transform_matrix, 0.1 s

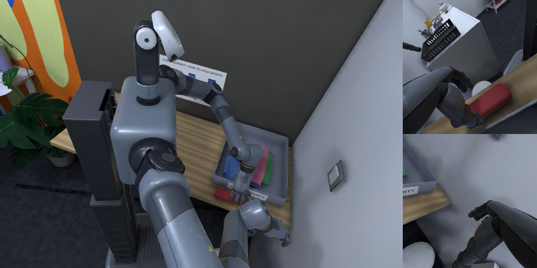R 472 -256 182, 0 0 -100, 100 -8 0, 96, tips 17 -13 122, 29 102 125, 6 107 125, -18 107 121. L 430 -20 92, 9 17 -98, 36 91 19, 62, tips 17 -7 124, 27 -86 125, 6 -86 125, -16 -87 121. Base. Camera 96 -531 954, 17 71 -69, 98 -11 14
right matrix: 0.082 0.997 0.001 0.472 0.997 -0.082 -0.003 -0.256 -0.003 0.001 -1.000 0.182; gripper: 0.096; thumb: 0.017 -0.013 0.122; index: 0.029 0.102 0.125; middle: 0.006 0.107 0.125; ring: -0.018 0.107 0.121
left matrix: -0.928 0.363 0.087 0.430 0.373 0.912 0.172 -0.020 -0.017 0.192 -0.981 0.092; gripper: 0.062; thumb: 0.017 -0.007 0.124; index: 0.027 -0.086 0.125; middle: 0.006 -0.086 0.125; ring: -0.016 -0.087 0.121
base: 0.000 0.000 0.000

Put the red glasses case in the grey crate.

right index: 0.029 0.106 0.123; ring: -0.017 0.107 0.121
left matrix: -0.928 0.362 0.087 0.430 0.372 0.912 0.171 -0.019 -0.018 0.191 -0.981 0.087
